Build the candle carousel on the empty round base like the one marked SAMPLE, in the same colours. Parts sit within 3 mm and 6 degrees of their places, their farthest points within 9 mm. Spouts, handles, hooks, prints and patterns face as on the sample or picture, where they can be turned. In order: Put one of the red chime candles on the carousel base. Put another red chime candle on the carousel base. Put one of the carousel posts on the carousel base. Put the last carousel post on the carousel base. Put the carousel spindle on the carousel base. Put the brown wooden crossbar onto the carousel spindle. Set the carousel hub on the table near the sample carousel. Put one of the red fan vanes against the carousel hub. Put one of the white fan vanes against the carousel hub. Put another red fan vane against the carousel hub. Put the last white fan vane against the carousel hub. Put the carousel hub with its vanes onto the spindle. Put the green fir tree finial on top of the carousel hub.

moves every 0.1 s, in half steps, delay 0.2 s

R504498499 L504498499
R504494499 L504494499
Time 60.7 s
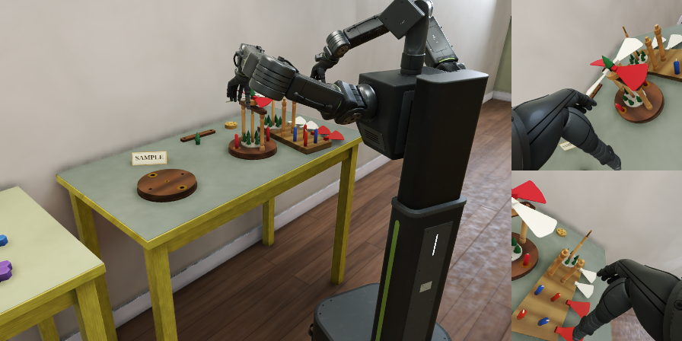C525 R562599658500600500461500592080t513490603i518589604m503590605r489590602l476588586e644533646 L489599605500600500539500408081t513510603i518411604m503410605r489410602l476412586e511555510

R504486499e498488501 L504486499e498488501
R502472499e498474501 L502472499e498474501
R502456499e498458501 L502456499e498458501
R503442497e498448501 L504440499e498450501
R503432497e499442498 L504430499e498444501
R504434499e500442500 L504432499e500442500
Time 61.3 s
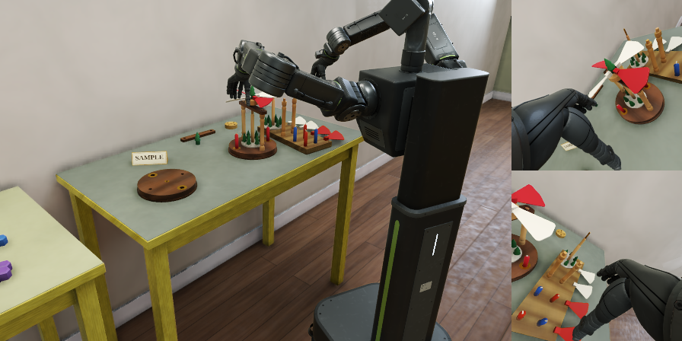C525 R562594658500600500461500592080t513490603i518589604m503590605r489590602l476588586e644527646 L489595606500600500539500408081t513510603i518411604m503410605r489410602l476412586e511549510

R504438499e498444501 L503438497e501442502
R504442499e498444501 L501442497e498444501
R502440499e498442501 L502440499e498444501
R502440499e497442499 L502440499e498442501
R504442499e497444499 L504440499e499442503
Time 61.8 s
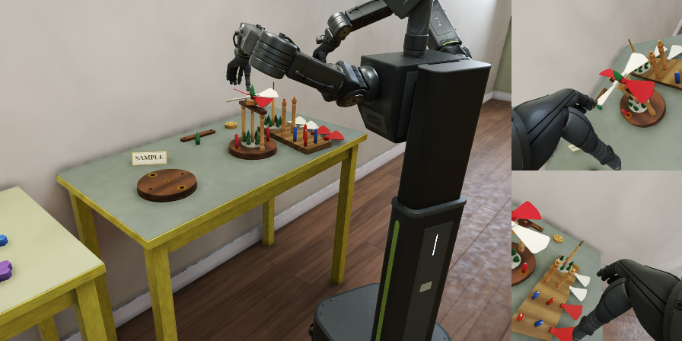C525 R562581658500600500461500592080t513490603i518589604m503590605r489590602l476588586e645516646 L489582605500600500539500408081t513510603i518411604m503410605r489410602l476412586e511538510

R504444499e498446501 L504442499e498444501
R504444499e498446501 L504442499e498446501
R504444499e498446501 L504444499e498446501
R504444499e498446501 L504444499e498446501
R504446499e498446501 L504446499e498446501
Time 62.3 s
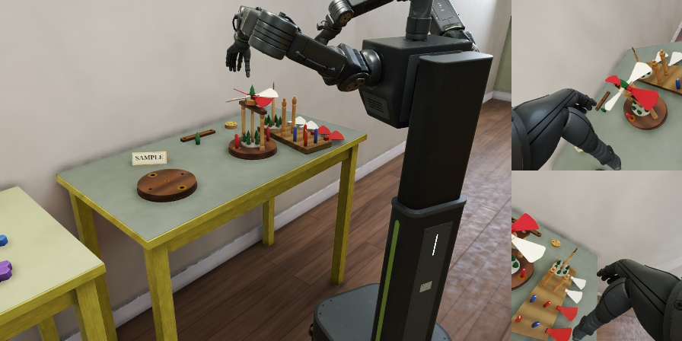C525 R562570658500600500461500592080t513490603i518589604m503590605r489590602l476588586e645504646 L489570605500600500539500408081t513510603i518411604m503410605r489410602l476412586e511526510

R504450499e496446501 L504450499e498446501
R504462499e494454502 L504460499e498452501
R503476497 Le498468501
hold
hold
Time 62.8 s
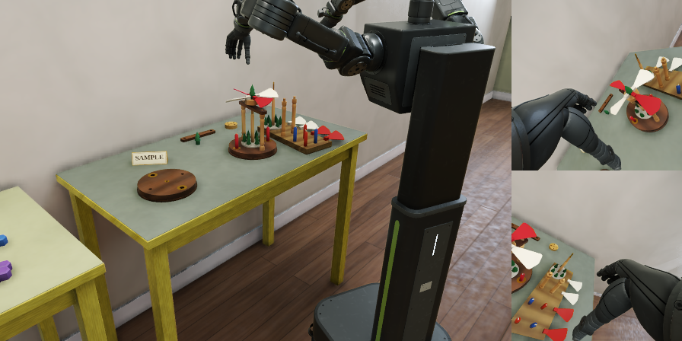C525 R562560658500600500461500592080t513490603i518589604m503590605r489590602l476588586e644494646 L490560605500600500539500408081t513510603i518411604m503410605r489410602l476412586e511516510

hold
hold
hold
Li499500500m500510501r500506501l500501500
Li497500500m500537490r500528499l501515506
R502498499 Li496500500m501549469r501552479l504541500
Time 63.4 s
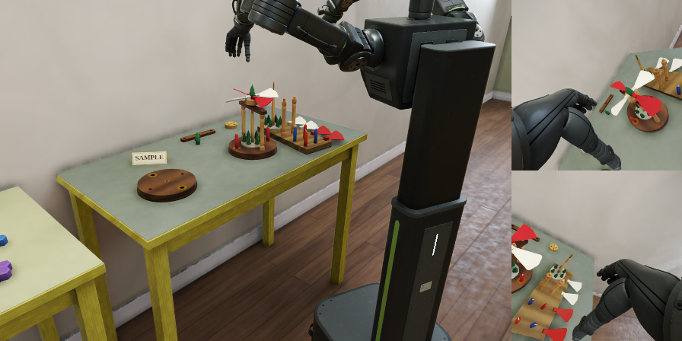C525 R562559658500600500461500592080t513490603i518589604m503590605r489590602l476588586e644493646 L490560606500600500539500408081t513510603i518411604m503413606r489411602l476413586e511515510

Li496500500m502536462r502547457l506552478
Lm501515472r500525460l504535462
Lr500504479l502513468
Lm500502494r501500494l500500485
Lm500501496l500500494
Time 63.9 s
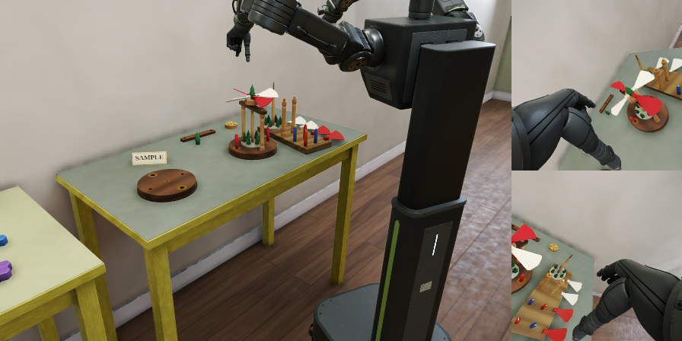C525 R562559658500600500461500592080t513490603i518589604m503590605r489590602l476588586e644494646 L489560606500600500539500408060t513511603i513412604m505463566r491467560l482468556e511515510

L504500499r501500498l500499497
L509514503499504498500r500499497e488520502
L525540513500512494500r500499497l501500499e471548509
L551568530500524492500e451584524
L581588552501538489500e436614543
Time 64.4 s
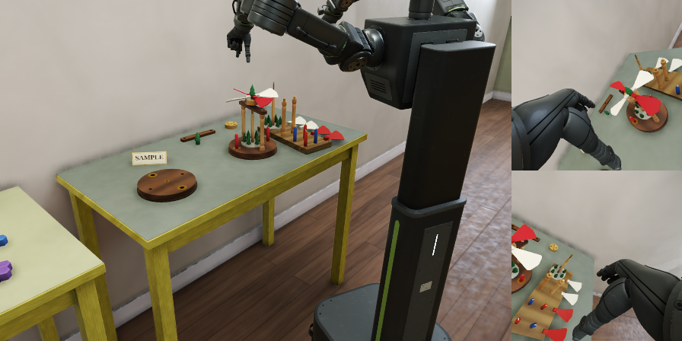C525 R562559658500600500461500592080t513490603i518589604m503590605r489590602l476588586e644494646 L491562606501600500537499407060t513511603i513412604m505464563r492466556l482467550e510518510

L613594574500550494500e426630573
L638586589501560497500e425628596
L649566590502562506500
L641544578503556510500
Re496502501 L613524555504544511500e470552593
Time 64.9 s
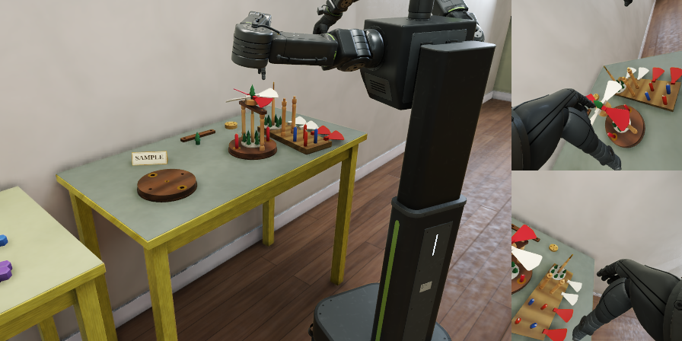C525 R561559658500600500461500592080t513490603i518589604m503590605r489590602l476588586e644494646 L511580620505600499505498400060t513511603i513412604m505464563r492466556l483467550e496542524

L572510530504528507500
L537502512
hold
hold
hold
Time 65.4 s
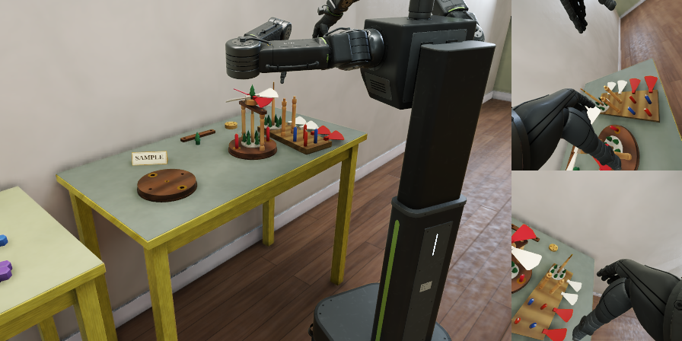C525 R562559658500600500461500592080t513490603i518589604m503590605r489590602l476588586e644494646 L526583627500600500485500401060t513511603i513412604m505464563r492466556l483467550e493548536

hold
hold
L502498499
R511498501 L507504502t500495501i500506501
R525496505500502500500 L514514512500496500500t500489501i500511501
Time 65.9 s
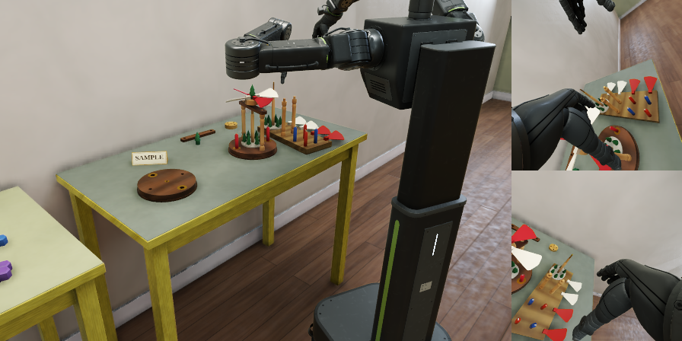C525 R562559658500600500461500592080t513490603i518589604m503590605r489590602l476588586e644494646 L526583628500600500485500401060t513511603i513412604m505464563r492466556l483467550e493548536

R549494516500504500500 L531534526500492500500t500488501i500512500
R577490526500506500500 L548558542500490500500t500487500
R604486531500508500500e593488509 L563580549500490500500t500488500i500508499
R623482531500508500500e612488503 L575594552501492502500t500488500i500511500
R631482524500508500500e621492500 L578606543501492502500i500509500
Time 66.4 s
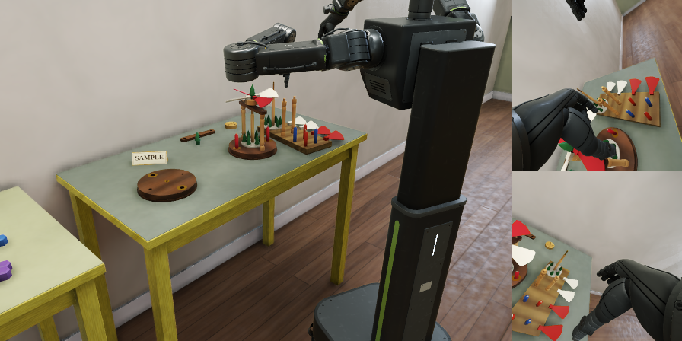C525 R572558662500600500464500593080t513490603i518589604m503590605r489590602l476588586e654493648 L531591633500600500489500401035t513493605i513428605m505464563r492466556l483467550e492554545

R633488518e627504498 L579616532501490502500t501489499i501512499m500500499r500500499l500500499
R624500514e619514499 L572622522502482499500t500502500i500501500m500499500r500500499l499500500
R606512511e602520500 L564626516502474499500t500499500i500501500r499500500l500500501
R583518510 L550622514503468501500t500490498i501510498m501500500r500500499l501500500
R559518507 L539610511501470502500t502472492i503527491m500500497r500500498l501500498
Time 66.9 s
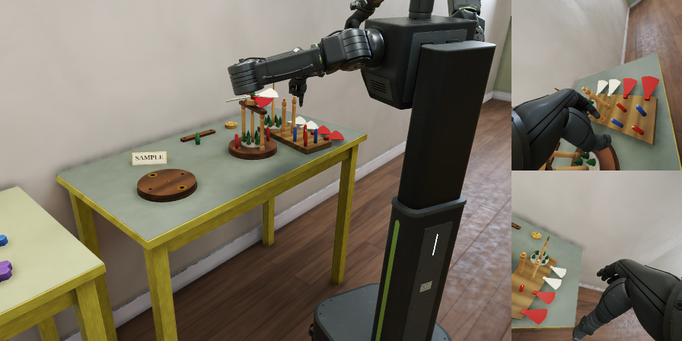C525 R596557667499600500467500594080t513490603i518589604m503590605r489590602l476588586e679493648 L546614641500600499499499400022t513485604i513438605m505463562r492466555l482467550e495570560

R537512503 L525588507501476502500t500498500i500501500m500500501r500500501l500501500
L513564500t499509502i499488503m500500501r500500501l500500501
L506540498
R503500497
L501508497
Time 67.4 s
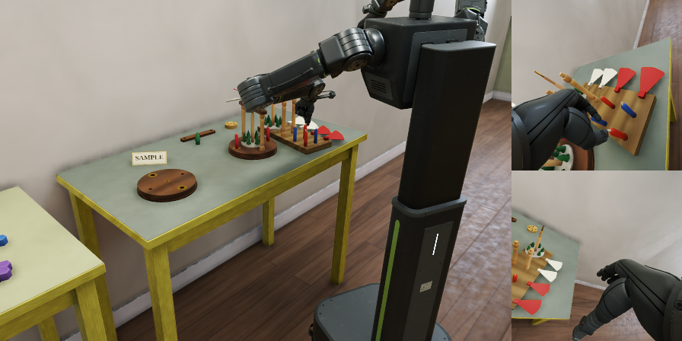C525 R604559668500600500467500594080t513490603i518589604m503590605r489590602l476588586e686496648 L551632642500600500514500401015t513479604i513441605m505463562r492466555l482467550e501582565

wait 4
R501498497
hold
hold
R503496497 L501496497
hold
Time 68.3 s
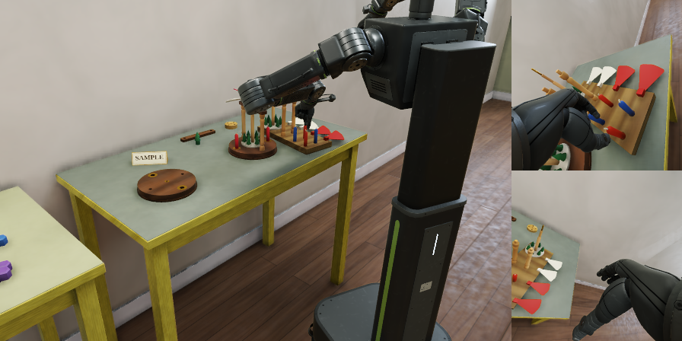C525 R604559668500600500467500594080t513490603i518589604m503590605r489590602l476588586e686496648 L551633642500600500514500401018t512482604i513439605m505463562r492466555l482467550e501582565

hold
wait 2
L499514498
L499530498502500499500t500497500i500502500
L499542498t500498500
L499544498t501493499i501506499m500500499r500500499l500500499
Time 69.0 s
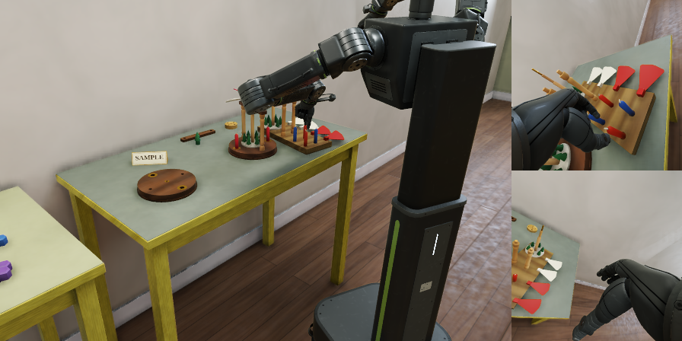C525 R604559668500600500467500594080t513490603i518589604m503590605r489590602l476588586e686496648 L551634642499600500514500401018t512482604i513439605m505463562r492466555l482467550e501583564

L501538497t500496500i500504500m500500501r500500501l500500499
L502528499i499503500m500500501r500500501l500500501e503506503
L501516497t499498501i499502501l500500501
Lt500497500i500504500
Lt500496500i500505500r500500499
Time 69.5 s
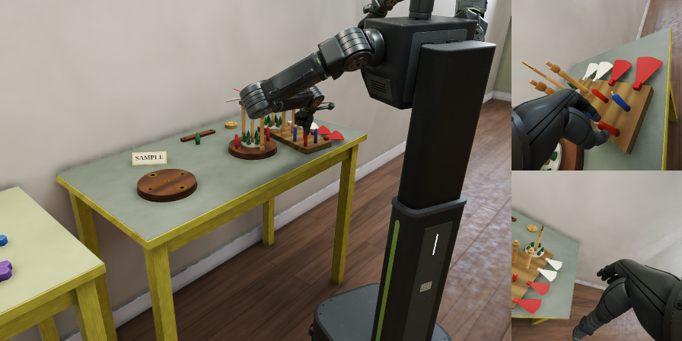C525 R604559668500600500467500594080t513490603i518589604m503590605r489590602l476588586e686496648 L551641642500600500514500401009t513476604i513445605m505464563r492466556l482467550e503585564

Lt500495500i500506500
Li501505500
Lt500498499i500503499m500500499
Lt501492497i502508497m500500498r500500499l500500498
Lt501486495i502513495m500500497r500500497l501500498
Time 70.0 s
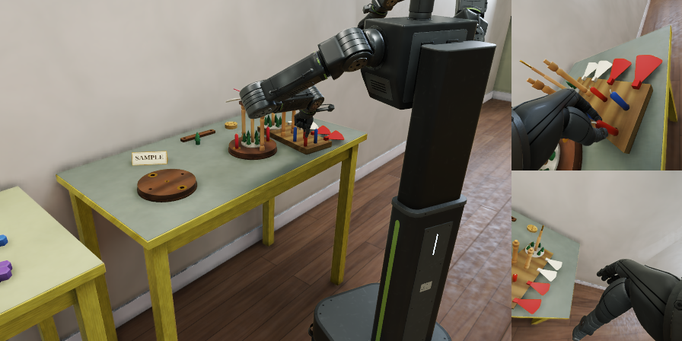C525 R604559667500600500467500594080t513490603i518589604m503590605r489590602l476588586e686496648 L550642642500600501514501401004t512473605i513449606m505464563r492466555l482467550e502585564

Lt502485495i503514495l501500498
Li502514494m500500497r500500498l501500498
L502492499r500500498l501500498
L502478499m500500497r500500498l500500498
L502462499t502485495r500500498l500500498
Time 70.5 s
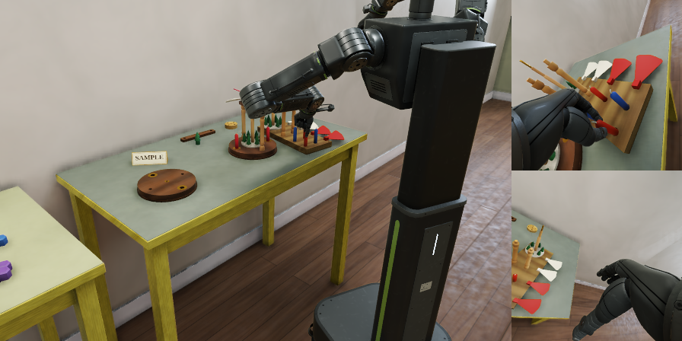C525 R604559668500600500467500594080t513490603i518589604m503590605r489590602l476588586e686496648 L550642642500600501514501401002t513472604i513451605m505463559r492466552l483467547e502585564

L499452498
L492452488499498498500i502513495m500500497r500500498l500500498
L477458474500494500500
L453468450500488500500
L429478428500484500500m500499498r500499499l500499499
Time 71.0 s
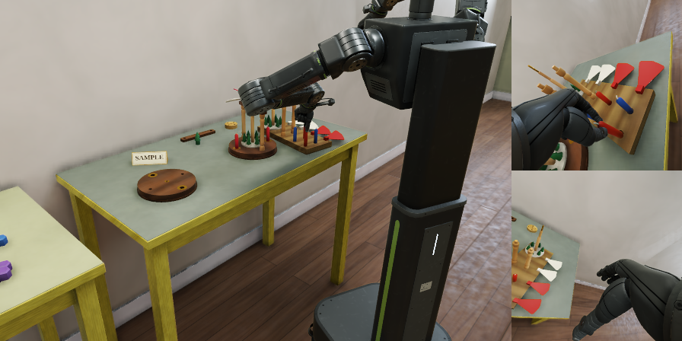C525 R604559668500600500467500594080t513490603i518589604m503590605r489590602l476588586e686496648 L550635641500600501515500401002t513472604i513451605m506463555r492467549l482467545e500581562

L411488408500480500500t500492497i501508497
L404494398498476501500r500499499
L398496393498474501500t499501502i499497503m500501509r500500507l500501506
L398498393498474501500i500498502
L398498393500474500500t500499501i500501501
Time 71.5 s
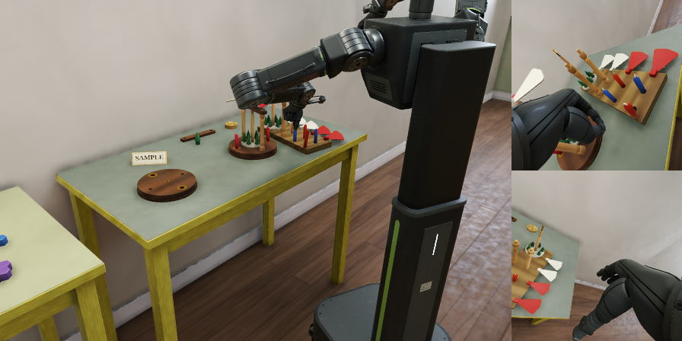C525 R604559667500600500467500594080t513490603i518589604m503590605r489590602l476588586e686496648 L534631626500600501527501404000t513465603i514457603m506462553r492466548l482466544e495568542

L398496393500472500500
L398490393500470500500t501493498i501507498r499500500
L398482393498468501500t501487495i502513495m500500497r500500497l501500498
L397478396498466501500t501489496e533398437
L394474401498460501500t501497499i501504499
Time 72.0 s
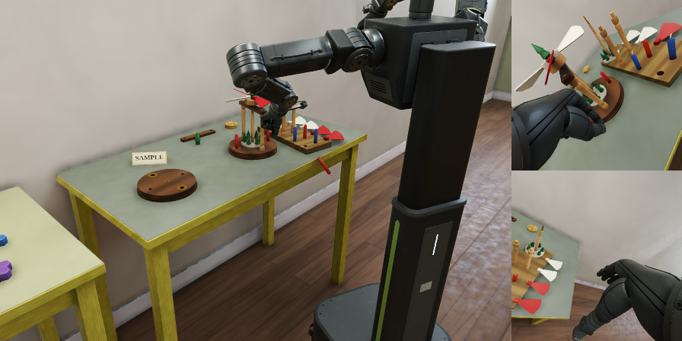C525 R604559667500600500467500594080t513490603i518589604m503590605r489590602l476588586e686496648 L513630605501600501545500411000t512465604i514457605m506463562r492466555l482467549e496544524

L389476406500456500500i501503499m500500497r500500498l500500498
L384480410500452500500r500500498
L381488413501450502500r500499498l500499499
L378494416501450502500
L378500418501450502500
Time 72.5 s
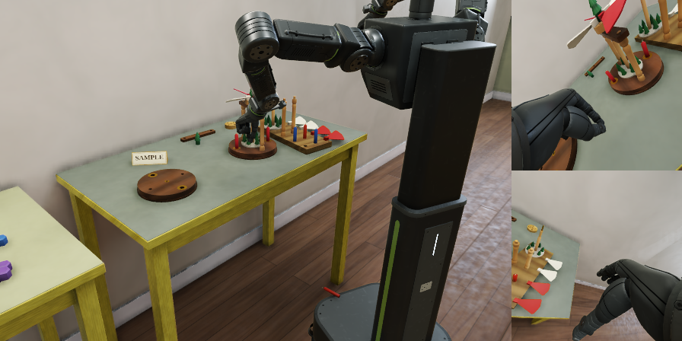C525 R604559667500600500467500594080t513490603i518589604m503590605r489590602l476588586e686496648 L491626585501600501569500427000t512465604i514456605m506463557r492466551l482467546e504529514

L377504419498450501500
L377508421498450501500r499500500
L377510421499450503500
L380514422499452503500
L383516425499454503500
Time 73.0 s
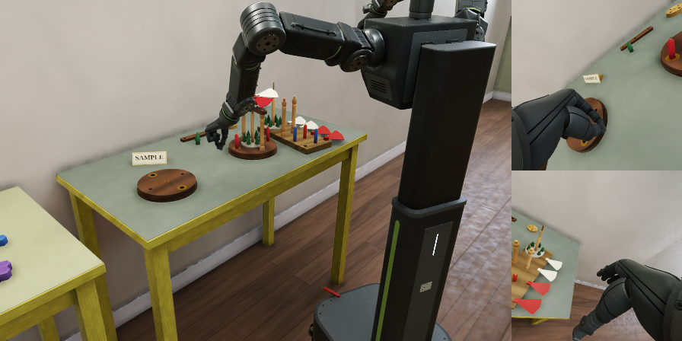C525 R604559667500600500467500594080t513490603i518589604m503590605r489590602l476588586e686496648 L465627569501600501589500455000t513465604i515456605m506463557r492465550l482466546e505527513

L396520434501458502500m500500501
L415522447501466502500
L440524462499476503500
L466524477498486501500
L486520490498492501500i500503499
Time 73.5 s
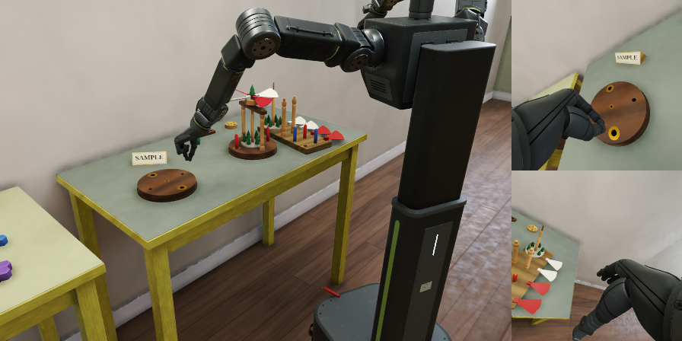C525 R604559667500600500467500594080t513490603i518589604m503590605r489590602l476588586e686496648 L443631556500600501599500483000t513465604i515456605m506463557r491465550l482466546e502531516

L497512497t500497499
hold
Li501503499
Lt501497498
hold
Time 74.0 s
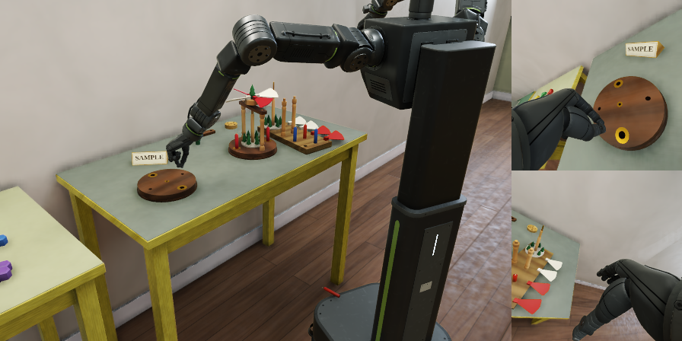C525 R604559667500600500467500594080t513490603i518589604m503590605r489590602l476588586e686496648 L440634554500600500599500488000t512466604i514456605m506463558r491465550l482466546e500534517

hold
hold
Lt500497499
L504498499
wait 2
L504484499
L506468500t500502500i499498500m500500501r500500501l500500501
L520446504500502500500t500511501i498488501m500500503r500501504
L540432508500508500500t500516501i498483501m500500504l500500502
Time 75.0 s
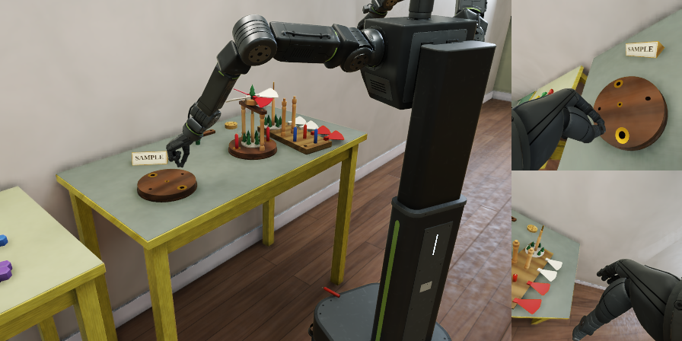C525 R604559667500600500467500594080t513490603i518589604m503590605r489590602l476588586e686496648 L440633554500600500599500488000t512466603i515456605m506463558r491465551l482466546e501533517

L567422513500518500500t500514501i499485500m500500504r500501504
L588422515500528500500t500508500r500500502
L605430514500530500500l500500501
L612440511502528499500
L606456511502520499500
